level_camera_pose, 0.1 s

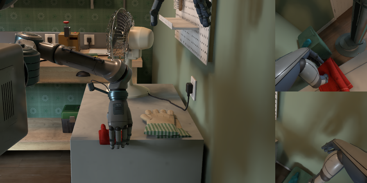R 96 76 867, 0 100 0, 100 0 4, 93, tips 15 -10 122, 21 103 119, 4 105 123, -13 105 119, -28 101 98. L -69 492 1156, -4 95 32, -12 -32 94, 36, tips 15 -22 122, 21 -73 123, 4 -73 123, -13 -74 119, -27 -75 108. Camera 501, 0 27 96, 100 -2 0
R524519467500600500600500504093t500500500i500500500m500500500r500500500l500500500 L483623539496595532488468594036t500500500i500500500m500500500r500500500l500500500

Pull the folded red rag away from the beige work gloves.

L483624539495588547488453588035t501499500
